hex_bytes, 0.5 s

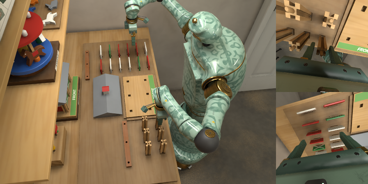R -38 996 1182, 0 100 0, 11 0 -99, 110. L 106 1084 644, 0 100 0, -11 0 99, 46. Base. Camera 1193, 0 80 60, 100 0 0

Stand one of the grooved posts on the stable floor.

8008008008008008000008007FE88C7FE81A7FFDDE800800800
